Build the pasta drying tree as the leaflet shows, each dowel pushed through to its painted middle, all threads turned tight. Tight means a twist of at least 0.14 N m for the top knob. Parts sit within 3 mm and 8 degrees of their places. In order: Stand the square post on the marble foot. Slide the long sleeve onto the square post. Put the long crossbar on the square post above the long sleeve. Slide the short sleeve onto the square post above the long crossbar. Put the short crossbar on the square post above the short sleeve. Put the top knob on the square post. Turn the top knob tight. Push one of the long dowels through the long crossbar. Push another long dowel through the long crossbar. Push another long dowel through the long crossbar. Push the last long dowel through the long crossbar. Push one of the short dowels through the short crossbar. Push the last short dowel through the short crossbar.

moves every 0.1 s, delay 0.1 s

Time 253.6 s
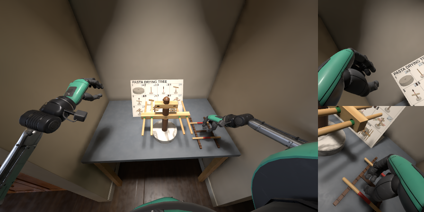C542 R579640351487599497473500596013t515533624i523561626m506561625r490540566l479539560e618568253 L435566351522562575497578437019t515470625i521436625m504436625r488435622l472433609e400592227 E485540

R508523499500515490500
R505521500501512492500
R502517500501508494500
R501513500500505496500
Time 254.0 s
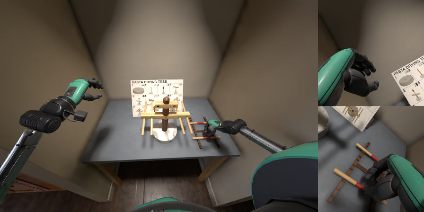C541 R583649351499600499492501600013t515533624i523561626m506561625r490540566l479539560e613577251 L435566351522562575497578437019t515470625i521436625m504436625r488435622l472433609e400592227 E485540

R500507501
R500503500500501499500
hold
hold
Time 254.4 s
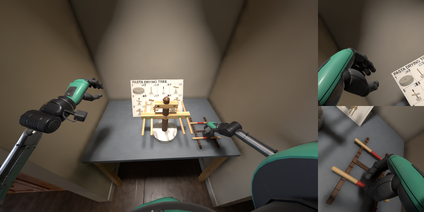C542 R583652351502600499496501600013t515533624i523561626m506561625r490540566l479539560e612579251 L435566351522562575497578437019t515470625i521436625m504436625r488435622l472433609e400592227 E485540

hold
R499502500
R499506501
R499511501501500501500
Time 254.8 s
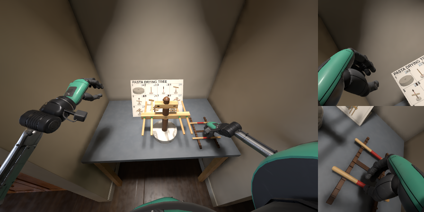C541 R582653351502600499496501600013t515533624i523561626m506561625r490540566l479539560e611580251 L435566351522562575497578437019t515470625i521436625m504436625r488435622l472433609e400592227 E485540

R500514501
R500516500
R500516501
R500515500
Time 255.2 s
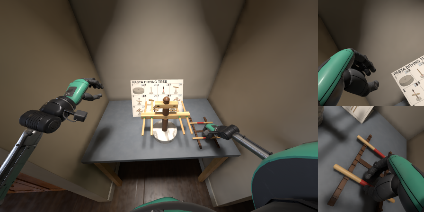C541 R582659351501600499496501600013t515533624i523561626m506561625r490540566l479539560e609583251 L435566351522562575497578437019t515470625i521436625m504436625r488435622l472433609e400592227 E485540

R500511500
hold
hold
R500500500
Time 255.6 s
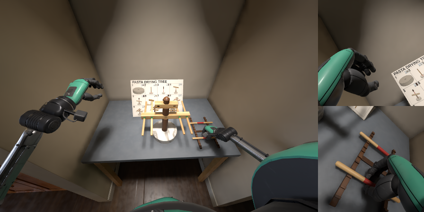C542 R582662351501600500496501600013t515533624i523561626m506561625r490540566l479539560e608584251 L435566351522562575497578437019t515470625i521436625m504436625r488435622l472433609e400592227 E485540

Rt500505500i500494500m500495500
hold
Rt500505500i500494500m500495500
Rt500504499i500497499m500499499
Rt501508497i499496498m500497498r500501498l500500498
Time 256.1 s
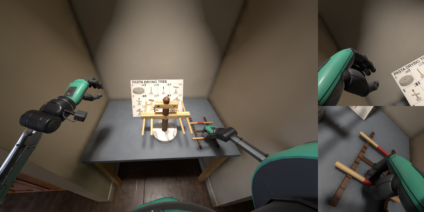C542 R582662352501600500496500600008t515534625i524557627m506558626r490540566l479539560e607584251 L435566351522562575497578437019t515470625i521436625m504436625r488435622l472433609e400592227 E485540

Rt501513495i498494497m500496497r500500497
Rr500500497l501500497
Rm500495498r500500497
Rt501511497i499493498r500500497l501500498
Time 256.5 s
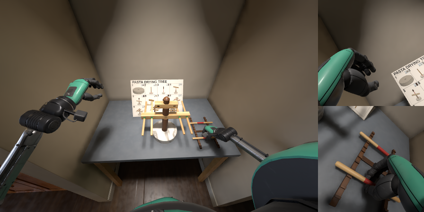C542 R582662351501600500496501600006t515536624i523557626m506558625r490540563l479540557e607584251 L435566351522562575497578437019t515470625i521436625m504436625r488435622l472433609e400592227 E485540

Rr500500497l500500498
hold
R500498500i499494498r500500497l500500498
R500494500500499500500
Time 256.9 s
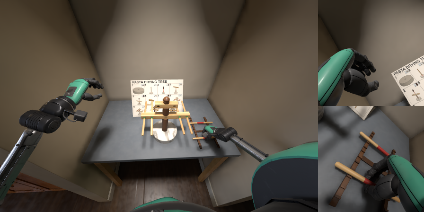C541 R582662351501600500496500600006t515535624i524557626m507557625r491540560l479540555e607584251 L435566351522562575497578437019t515470625i521436625m504436625r488435622l472433609e400592227 E485540

R500488501499498499500t502512496r500501497l500501498
R500480502497496499500
R500473504495494498500
R500467506493490498500m499495498r499501499l500501498
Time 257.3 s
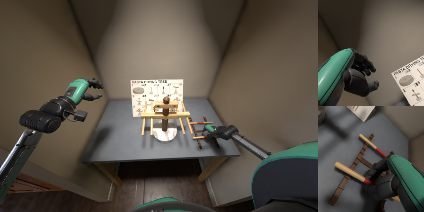C541 R582656352502600497492503600006t515536624i524557626m507558625r491541557l479541553e611579254 L435566351522562575497578437019t515470625i521436625m504436625r488435622l472433609e400592227 E485540

R499464509491487498500
R497461513490485498500
R494458515490484499500r500502499
R490455515490482500500
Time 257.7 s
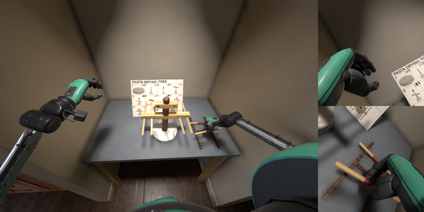C541 R582642355507599486475515596006t515536624i524557626m506558625r490541557l478541551e615569264 L435566351522562575497578437019t515470625i521436625m504436625r488435622l472433609e400592227 E485540

R486453513491481501500
R482453510492481502500
R477455506493482503500
R471458501494481503500
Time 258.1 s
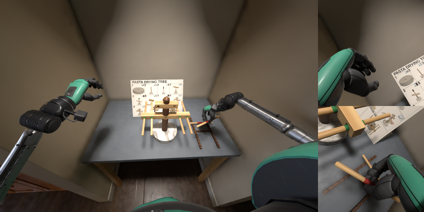C542 R576623360510597476451526583006t515536624i524557626m506558625r490543556l478541551e613567274 L435566351522562575497578437019t515470625i521436625m504436625r488435622l472433609e400592227 E485540

R467461495495481504500
R463465488496481505500
R461468482497481505500
R459473476499481506500
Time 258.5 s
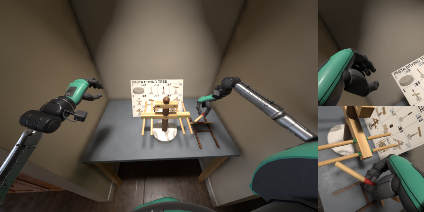C542 R562608357512596473430527566006t515536624i524557626m506558625r490543556l478541551e609567281 L435566351522562575497578437019t515470625i521436625m504436625r488435622l472433609e400592227 E485540

R459477471500481506500
R460483467501481507500
R461486465502481507500
R464490464503482507500
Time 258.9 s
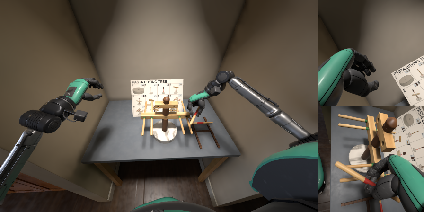C542 R546600345511597477413520545006t515536624i524557626m506558625r490543556l478541551e608568281 L435566351522562575497578437019t515470625i521436625m504436625r488435622l472433609e400592227 E485540

R467492464504482506500
R471495466505482506500
R474497469506483507500
R478499474507483506500
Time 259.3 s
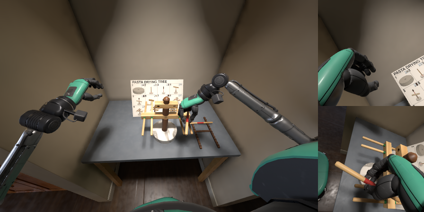C541 R533597332508599486403511522006t515536624i524557626m506558625r490543556l478541551e609570278 L435566351522562575497578437019t515470625i521436625m504436625r488435622l472433609e400592227 E485540

R481501480508484506500
R485501491507487504500
R488501500505490503500
R492501507503494502500
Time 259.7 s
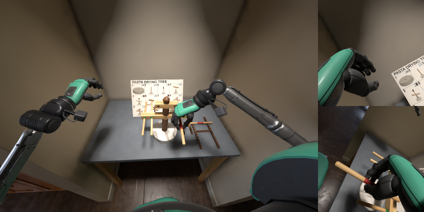C541 R525597326503600497400503502006t515536624i524557626m506558625r490543556l478541551e608572278 L435566351522562575497578437019t515470625i521436625m504436625r488435622l472433609e400592227 E485540

R495501509
R498500507500499501500
hold
hold
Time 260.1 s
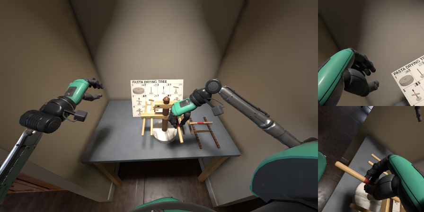C542 R524598329501600499400501498006t515536624i524557626m506558625r490543556l478541551e606574279 L435566351522562575497578437019t515470625i521436625m504436625r488435622l472433609e400592227 E485540

hold
R501500502501500500500
R501501505501501500500
R502501508
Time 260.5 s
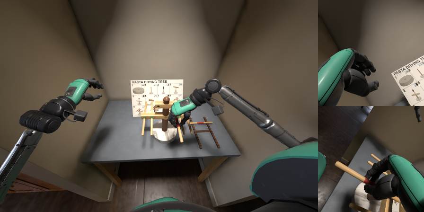C541 R524598330501600500400501498006t515536624i524557626m506558625r490543556l478541551e606574279 L435566351522562575497578437019t515470625i521436625m504436625r488435622l472433609e400592227 E485540

R501501510
R501501511
R500501512
R500500511
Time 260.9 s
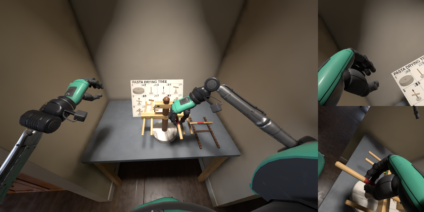C542 R524598334501600499400501499006t515536624i524557626m506558625r490543556l478541551e604574281 L435566351522562575497578437019t515470625i521436625m504436625r488435622l472433609e400592227 E485540

R499499509501500500500
hold
hold
hold
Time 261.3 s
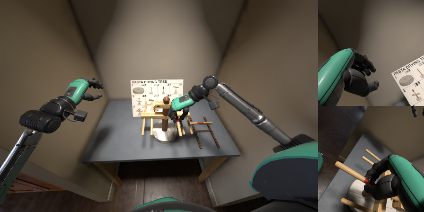C542 R524598336501600500400501499006t515536624i524557626m506558625r490543556l478541551e603575283 L435566351522562575497578437019t515470625i521436625m504436625r488435622l472433609e400592227 E485540

R501500503
R500500507
R500501513500501500500
R499500517
R499500517
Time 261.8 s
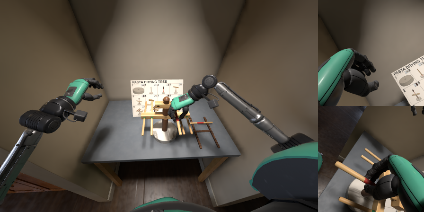C541 R524598340501600500400501500006t515536624i524557626m506558625r490543556l478541551e600575285 L435566351522562575497578437019t515470625i521436625m504436625r488435622l472433609e400592227 E485540

R499499514t501509497i499495498m500497499
R500500508t500503499i500498499m500499499
Rt500499500i500501500m500501500
Rt500499500m500501500
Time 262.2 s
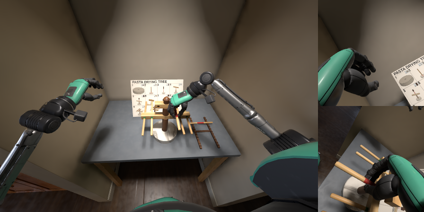C542 R524598345501600500400501500008t515535624i524557626m506558625r490543556l478541551e598575287 L435566351522562575497578437019t515470625i521436625m504436625r488435622l472433609e400592227 E485540

Rt500498500i500502500m500502500
Rt500498500i500503500m500503500
Rt500496500i500506500m500505500r500499501l500499501
Rr500499502l501497503
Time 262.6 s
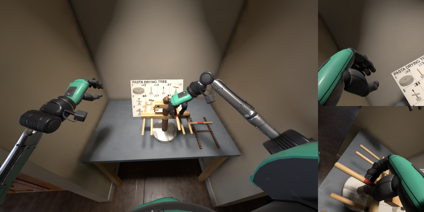C541 R524598345501600500400501500013t515532624i524560626m506561625r490543556l478541551e598575287 L435566351522562575497578437019t515470625i521436625m504436625r488435622l472433609e400592227 E485540

Rm500502500r500498506l500498505
Rr500499504
R500500499r500497504l500500502
R501500492501500500500r500498503l500501503
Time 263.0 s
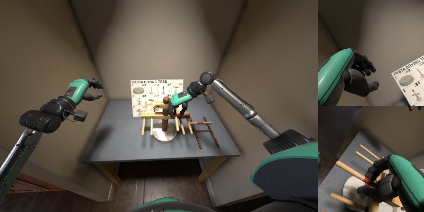C542 R524598345501600500400501500019t515530624i524564626m506564625r490541561l478539556e598575287 L435566351522562575497578437019t515470625i521436625m504436625r488435622l472433609e400592227 E485540

R501501483502500500500r500499503
R501501470503500500500
R501502462503500500500r500501501l501500501
R501501463r500501502l501499502
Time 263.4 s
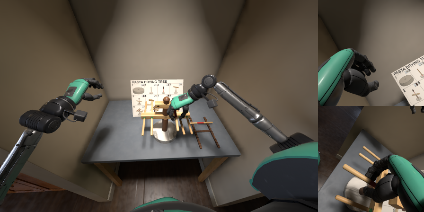C542 R524599336501600504400501500019t515530624i524564626m506564625r490539564l478540558e605574280 L435566351522562575497578437019t515470625i521436625m504436625r488435622l472433609e400592226 E485540

R501501471l500499501
R501500484l500499501
hold
R500500500
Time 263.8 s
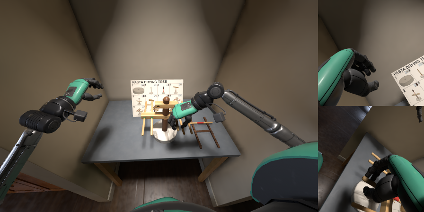C541 R525599327501600505400501500019t515530624i524564626m506564625r490540566l478539560e609572275 L435566351522562575497578437019t515470625i521436625m504436625r488435622l472433609e400592227 E485540

Rt500503500i500495500m500497500
Rt500505500i500493500m500495500
Rt500505500i500493499m500495500
Rt500505500i499492499m500495500
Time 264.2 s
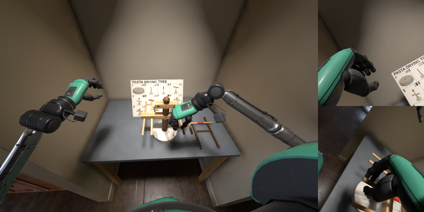C542 R525599327501600504400501500012t515533625i524559626m506560625r490540566l479539560e609572275 L435566351522562575497578437019t515470625i521436625m504436625r488435622l472433609e400592227 E485540

Rt500501500i499496500m500495500
Ri499499500m500494500
Rt501507498i499497499m500499499
Rt501512497i499496498m500498498r500500498l501501498
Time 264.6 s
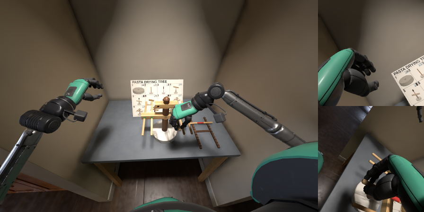C542 R525599327501600504400501500009t515532625i523556626m506556626r490540566l479539560e609572275 L435566351522562575497578437019t515470625i521436625m504436625r488435622l472433609e400592227 E485540

Rt502515496i499495498m500497497r500500497
Rt501513496i499494498m499495497r500500497l501500497
Ri499492497m499494497r500500497l501500497
Rr500500497
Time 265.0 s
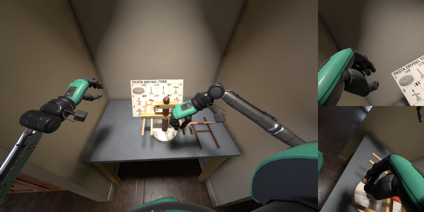C542 R525599327501600504400501500007t515535625i524557626m506558625r490540563l479539557e609572275 L435566351522562575497578437019t515470625i521436625m504436625r488435622l472433609e400592227 E485540

Rr500500497l500500498
Ri499493498r500500497l500500498
R500499500
R501497500499499500500r500501497l500501498
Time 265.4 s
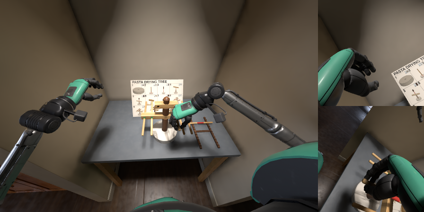C542 R525599327501600504400501500007t515535625i524556626m506557625r491540560l479539554e609572275 L435566351522562575497578437019t515470625i521436625m504436625r488435622l472433609e400592227 E485540

R501496501497499500500
R501495503497499500500
R501496508497499500500r499501499l500501499
R500497514
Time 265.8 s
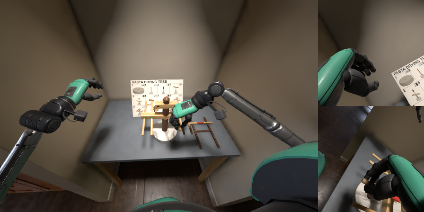C541 R525598327501600501400501498007t515535625i525556626m506557625r491541557l479540552e608572277 L435566351522562575497578437019t515470625i521436625m504436625r488435622l472433609e400592227 E485540

R499499520
R498499523r500501499l500501499
R498499525500499499500
R499500525
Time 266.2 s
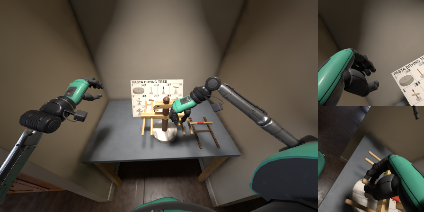C542 R525597335501600500400501498007t515535625i525556626m506557625r490542556l478542551e602574283 L435566351522562575497578437019t515470625i521436625m504436625r488435622l472433609e400592227 E485540

R499500524501499500500
R499500521
R499499514
R499499506
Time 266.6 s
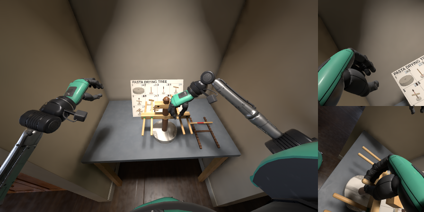C542 R524597344501600500400501497007t515535625i525556626m506557625r490542556l478542551e598575288 L435566351522562575497578437019t515470625i521436625m504436625r488435622l472433609e400592227 E485540

R500500501
hold
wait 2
Rt500509497i498494498m500496498r500501500
Rt500503499i499498499m500499499
